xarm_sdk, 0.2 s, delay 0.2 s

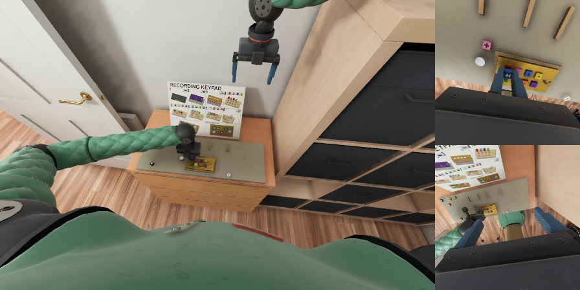R 637 -61 461, 0 0 -100, 0 -100 0, 110. L 522 183 58, 0 0 -100, -2 -100 0, 17. Camera 133 9 804, 54 5 -84, 10 -100 0
right.set_servo_cartesian([637.2, -60.7, 460.5, 179.9, 0.2, 0.0])
right.set_gripper_position(850)
left.set_servo_cartesian([521.6, 183.2, 58.2, 179.9, 0.1, -0.9])
left.set_gripper_position(135)

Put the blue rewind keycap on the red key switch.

right.set_servo_cartesian([637.3, -60.8, 460.5, 180.0, 0.1, 0.0])
left.set_servo_cartesian([523.0, 183.3, 54.9, 179.9, 0.1, -0.9])
left.set_gripper_position(113)
